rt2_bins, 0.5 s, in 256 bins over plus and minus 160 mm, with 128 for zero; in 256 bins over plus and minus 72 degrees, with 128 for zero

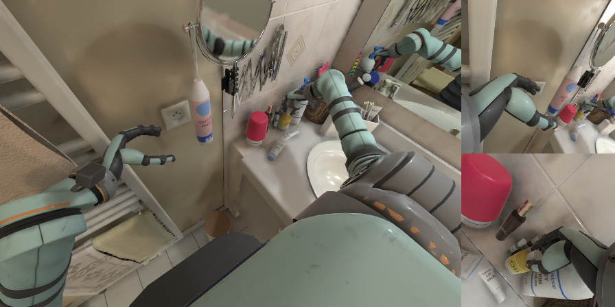R 426 -588 920, 0 0 -100, 99 14 0, 18, tips 13 24 105, 20 54 105, 5 54 105. L 341 -70 1154, -5 -91 -41, -100 6 -1, 65, tips 13 -1 105, 18 -78 106, 3 -79 105. Camera 75 -44 1456, 47 -34 -82, -56 -83 2

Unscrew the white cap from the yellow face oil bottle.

0 128 128 127 128 128 128 255 129 137 125 127 125 127 128 125 126 128 128 128 128 128 128 77 128 126 128 128 129 128 128 132 128
